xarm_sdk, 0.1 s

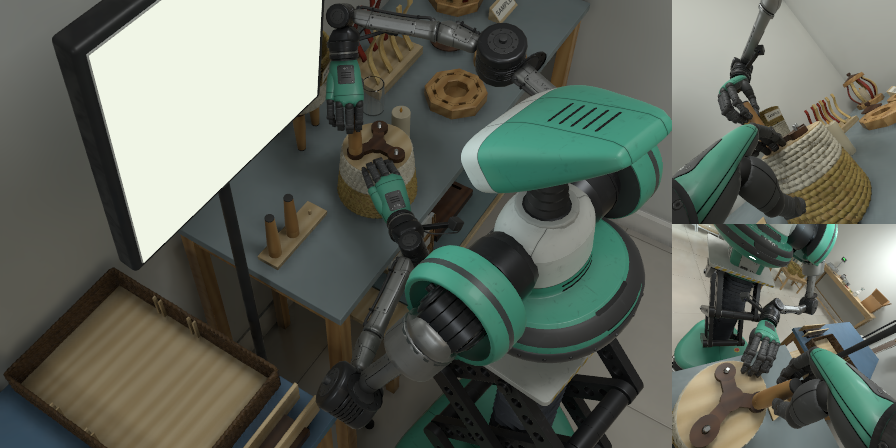R 540 -84 242, -1 -1 -100, -71 70 0, 17, tips 15 31 124, 21 64 125, 4 63 125, -13 59 121, -28 62 109. L 442 -78 115, 64 -42 -65, -59 28 -76, 78, tips 15 0 124, 21 -93 125, 4 -93 125, -13 -94 121, -28 -95 107. Base. Camera -351 832 1506, 45 -43 -78, -72 -69 -4
right.set_servo_cartesian([540.5, -83.7, 241.9, -179.9, -0.6, -134.4])
right.set_gripper_position(151)
right.move_thumb(14.5, 31.2, 123.9)
right.move_index(20.8, 63.7, 125.5)
right.move_middle(3.9, 62.8, 124.6)
right.move_ring(-12.9, 59.1, 121.5)
right.move_little(-27.9, 61.6, 109.2)
left.set_servo_cartesian([441.9, -78.3, 115.2, -130.7, -3.9, -119.9])
left.set_gripper_position(689)
left.move_thumb(15.2, -0.3, 124.1)
left.move_index(21.3, -93.0, 125.1)
left.move_middle(4.0, -93.3, 125.1)
left.move_ring(-12.9, -94.4, 121.5)
left.move_little(-28.0, -95.4, 106.8)
base.move(0.0, 0.0, 0.0)

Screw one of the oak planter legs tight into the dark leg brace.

right.set_servo_cartesian([539.6, -83.6, 241.5, -179.9, -0.6, -160.9])
right.set_gripper_position(14)
right.move_thumb(18.5, 56.2, 113.9)
right.move_index(19.8, 47.7, 119.5)
right.move_middle(3.9, 56.9, 122.6)
right.move_ring(-12.9, 59.0, 121.5)
right.move_little(-27.8, 61.5, 109.2)
left.set_servo_cartesian([442.1, -78.0, 109.1, -131.8, -4.1, -119.8])
left.set_gripper_position(556)
left.move_thumb(15.2, 0.2, 124.7)
left.move_index(21.3, -91.5, 125.2)
left.move_middle(3.5, -81.1, 124.2)
left.move_ring(-13.0, -94.2, 121.5)
